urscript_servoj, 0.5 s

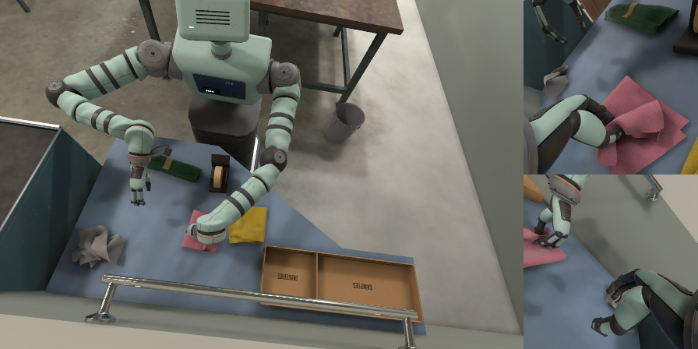R joints 79 70 -59 128 63 -94 108, 570 -176 100, 26 0 -97, 97 1 26, 44, tips 12 11 104, 18 68 105, 3 67 105. L joints 94 22 -52 43 115 -99 -27, 656 32 24, 2 28 -96, 5 96 28, 1, tips 14 -35 103, 18 -48 105, 3 -49 104. Torso joints 121. Base. Camera 809 156 875, -44 5 -90, -12 99 11
servoj([1.3765, 1.2229, -1.0320, 2.2375, 1.0986, -1.6358, 1.8919]) # right
rq_move(117) # right
set_thumb([0.012, 0.011, 0.104]) # right
set_index([0.018, 0.068, 0.105]) # right
set_middle([0.003, 0.067, 0.105]) # right
servoj([1.6338, 0.3844, -0.9124, 0.7526, 2.0025, -1.7229, -0.4708]) # left
rq_move(251) # left
set_thumb([0.014, -0.035, 0.103]) # left
set_index([0.018, -0.048, 0.105]) # left
set_middle([0.003, -0.049, 0.104]) # left
set_torso([0.121])
set_base([0.000, 0.000, 0.0000])

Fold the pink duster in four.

rq_move(116) # right
set_thumb([0.013, 0.011, 0.104]) # right
servoj([1.6305, 0.3884, -0.9121, 0.7576, 2.0013, -1.7222, -0.4714]) # left
rq_move(255) # left
set_thumb([0.015, -0.045, 0.098]) # left
set_index([0.017, -0.039, 0.101]) # left
set_middle([0.004, -0.047, 0.103]) # left
